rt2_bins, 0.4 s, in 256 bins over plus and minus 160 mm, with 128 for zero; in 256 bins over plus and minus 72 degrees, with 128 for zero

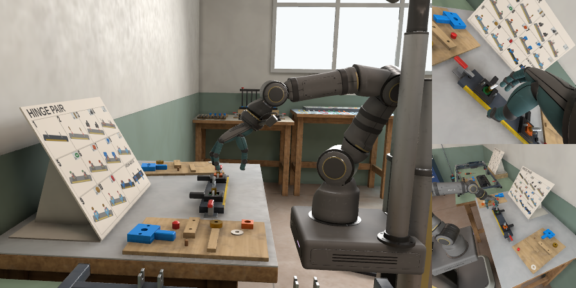R 366 140 102, 0 2 -100, 100 3 0, 50, tips 13 8 105, 20 70 106, 5 71 105. Base. Camera 336 1143 327, 7 -98 -17, -100 -7 2

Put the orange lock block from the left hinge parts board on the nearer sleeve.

0 109 204 116 126 128 129 95 128 128 128 128 128 128 128 128 128 128 128 128
